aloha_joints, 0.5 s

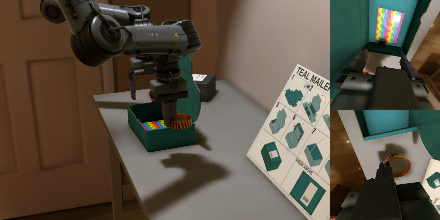R joints 15 29 -37 90 -81 -58 23, 360 -200 121, 0 0 -100, 100 2 0, 5. L joints 12 12 -32 82 -69 -73 9, 381 97 109, 3 -1 -100, -100 0 -3, 94. Torso joints 729. Base. Camera -63 -1580 706, 27 90 -36, 95 -30 -4
[0.204, 0.209, -0.552, 1.431, -1.207, -1.276, 0.155, 1.00, 0.255, 0.504, -0.646, 1.564, -1.412, -1.005, 0.398, 0.05, 0.729, 0.000, 0.000, 0.000]

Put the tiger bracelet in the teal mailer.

[0.181, 0.412, -0.406, 1.451, -1.300, -1.111, 0.033, 0.88, 0.446, 0.394, -0.997, 1.529, -1.369, -0.999, 0.678, 0.05, 0.728, 0.000, 0.000, 0.000]
